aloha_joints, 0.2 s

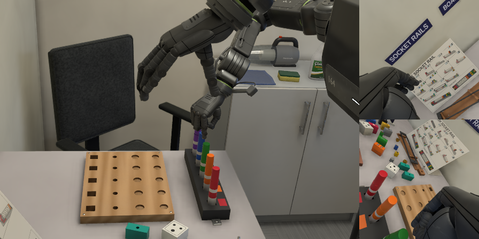R joints 70 77 -104 137 36 -41 45, 372 -202 167, 0 0 -100, 82 57 0, 0, tips 18 37 67, 14 44 106, 5 36 63, -8 34 56, -19 32 50. L joints -23 132 35 106 103 -55 44, 528 266 487, 0 0 -100, -100 0 0, 81, tips 13 10 103, 18 -89 104, 3 -90 105, -11 -90 102, -24 -88 86. Torso joints 828. Base. Camera 621 836 720, -15 -89 -43, -99 13 7
[-0.402, 2.304, 0.603, 1.854, 1.793, -0.955, 0.775, 1.00, 0.013, 0.010, 0.103, 0.018, -0.089, 0.104, 0.003, -0.090, 0.105, -0.011, -0.090, 0.102, -0.024, -0.088, 0.086, 1.229, 1.346, -1.807, 2.383, 0.621, -0.723, 0.785, 0.00, 0.018, 0.037, 0.067, 0.014, 0.044, 0.106, 0.005, 0.036, 0.063, -0.008, 0.034, 0.056, -0.019, 0.032, 0.050, 0.828, 0.000, 0.000, 0.000]

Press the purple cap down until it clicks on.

[-0.405, 2.304, 0.602, 1.853, 1.793, -0.954, 0.775, 1.00, 0.013, 0.010, 0.103, 0.018, -0.089, 0.104, 0.003, -0.090, 0.105, -0.011, -0.090, 0.102, -0.024, -0.088, 0.086, 1.257, 1.541, -1.824, 2.302, 0.887, -0.550, 0.428, 0.00, 0.018, 0.037, 0.067, 0.015, 0.040, 0.105, 0.005, 0.037, 0.063, -0.008, 0.034, 0.056, -0.019, 0.032, 0.050, 0.828, 0.000, 0.000, 0.000]
